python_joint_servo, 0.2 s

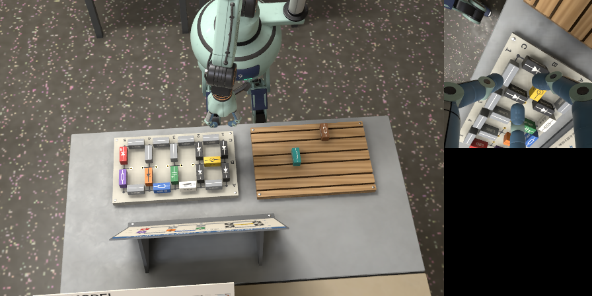R joints 13 8 131 3 34 -16, 325 -78 945, 0 0 -100, 100 0 0, 39, tips 0 -28 147, 24 13 147, -24 13 147. Torso joints 270. Base. Camera 1230 -128 2478, -46 2 -89, 7 100 -1
arm.servo_j([0.227, 0.139, 2.280, 0.057, 0.586, -0.277])
arm.gripper.move(0.039)
arm.move_thumb(0.000, -0.028, 0.147)
arm.move_index(0.024, 0.013, 0.147)
arm.move_middle(-0.024, 0.013, 0.147)
torso.move(0.270)
base.move(0.000, 0.000, 0.000)

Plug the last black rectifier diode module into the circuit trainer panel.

arm.servo_j([0.234, 0.123, 2.306, 0.058, 0.581, -0.285])
arm.move_thumb(0.000, -0.027, 0.146)
arm.move_index(0.024, 0.013, 0.146)
arm.move_middle(-0.024, 0.014, 0.146)
